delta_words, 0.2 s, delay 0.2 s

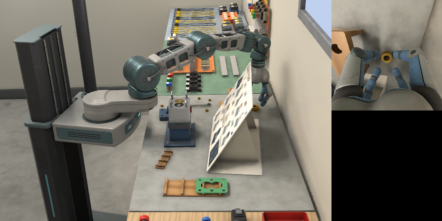R 353 863 1806, -3 100 -3, 68 0 -73, 54, tips 0 -37 158, 36 0 158, 0 37 157, -36 0 157. Base. Camera 1713, -2 44 90, 100 5 0

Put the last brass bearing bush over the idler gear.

R down 27 away 2 tipnear 2 ccw 4 tipleft 2 open 1t500500500i500500500m500500500r500500500
